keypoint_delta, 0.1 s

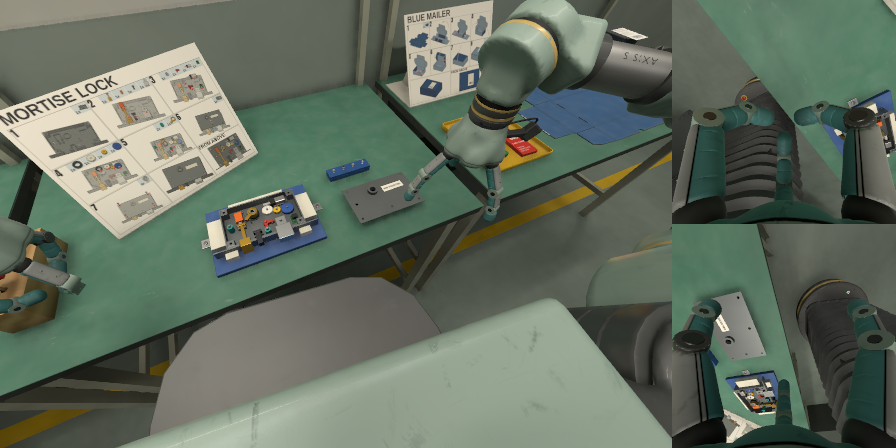R 219 369 337, 0 100 0, -33 0 -94, 142, tips 0 -82 147, 71 41 147, -71 41 146. L -408 366 141, 0 100 0, -33 0 94, 25, tips 0 21 132, 18 -10 133, -18 -10 133. Base. Camera 537, 0 82 57, 100 0 0

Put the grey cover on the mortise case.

R499500500501499499501500499t500500500i500500500m500500500 L499500500499501504502501495t500500500i501501500m500501500 B517477537
